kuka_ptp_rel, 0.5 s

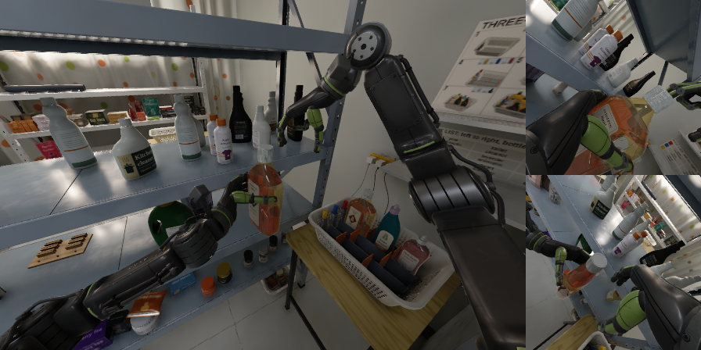R joints 98 29 -43 76 83 -103 -4, 533 -157 1277, 3 -3 -100, 64 77 0, 78, tips 15 0 124, 24 93 125, 6 94 125, -10 40 66, -22 39 59. L joints 54 28 -60 120 -2 -51 148, 522 -58 1165, 35 -94 0, -94 -35 -1, 96, tips 14 18 120, 20 -112 120, 3 -111 124, -13 -110 120, -30 -106 101. Torso joints 440. Base. Head -7 30. Camera 118 -12 1434, 86 -10 -50, -12 -99 0

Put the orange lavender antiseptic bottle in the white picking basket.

R: PTP_REL {A1 0.19, A2 -0.28, A3 -0.10, A4 0.25, A5 -0.06, A6 -0.10, A7 0.47}
R: GRIP(78.3)
L: PTP_REL {A1 -0.17, A2 0.47, A3 0.20, A4 0.45, A5 0.05, A6 0.10, A7 0.11}
SET_base({forward 28.2, left -37.9, turn_left -10.79})
